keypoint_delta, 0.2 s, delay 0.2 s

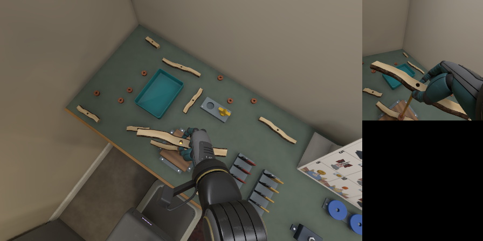R 6 401 39, -40 91 11, 25 -1 97, 9, tips 13 24 104, 13 54 105, 6 37 53. Base. Camera 729, 0 97 23, 100 0 0

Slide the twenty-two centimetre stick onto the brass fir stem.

R500506500503500508499500491t500506499i501494498m500500500 B500500500
